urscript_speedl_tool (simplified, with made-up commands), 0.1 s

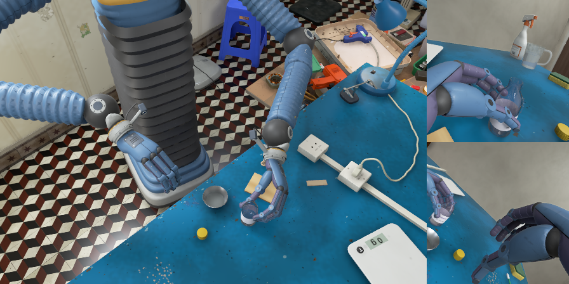R -119 770 483, 40 85 -34, 62 -52 -58, 61, tips 15 4 144, 23 79 142, 6 79 142, -10 80 137. L 102 866 451, -65 47 -60, -60 17 78, 41, tips 15 -17 145, 24 -73 143, 6 -71 143, -10 -65 137. Camera 916, 0 79 62, 100 0 0

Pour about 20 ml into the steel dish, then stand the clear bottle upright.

right: speedl(in_tool([0.000, 0.000, 0.000, 0.00, 0.00, 0.00]), a=5)
right: rq_move(121)
right: set_thumb([0.000, 0.000, 0.000])
right: set_index([0.000, 0.000, 0.000])
right: set_middle([0.000, 0.000, 0.000])
right: set_ring([0.000, 0.000, 0.000])
left: speedl(in_tool([0.001, 0.006, 0.001, 0.00, 0.00, 0.00]), a=5)
left: rq_move(166)
left: set_thumb([0.000, 0.040, 0.000])
left: set_index([0.005, -0.030, 0.005])
left: set_middle([0.000, -0.020, 0.005])
left: set_ring([0.000, -0.010, 0.000])
